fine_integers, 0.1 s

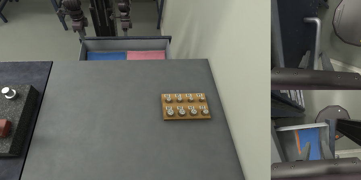R 240 -48 943, 0 -1 -100, -100 -5 0, 30. L 113 182 805, 51 4 -86, -86 -5 -52, 30. Base. Camera 969 285 1626, -49 -2 -87, -5 100 1
23992,-4800,94309,22789,-21601,102,3041,11344,18249,80515,-19673,18475,-5089,3038,0,0,0

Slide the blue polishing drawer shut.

23963,-4789,94312,22787,-21599,96,3041,11334,18215,80567,-19676,18480,-5082,38,-20,0,0
